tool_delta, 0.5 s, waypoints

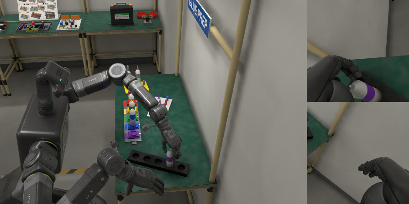R -35 875 637, 0 100 0, 98 0 20, 96, tips 15 -12 123, 21 106 124, 4 106 125, -13 107 122, -28 104 102. L 82 1046 973, 0 100 0, -67 0 75, 49, tips 15 -15 124, 23 -79 125, 6 -78 125, -10 -40 66, -21 -39 59. Base. Camera 1898, 0 60 80, 100 0 0

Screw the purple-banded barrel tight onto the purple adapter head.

R500500500500500500500 L500500500500500500485t500492500i500509500m501508501r500500500l500500500 B500500500
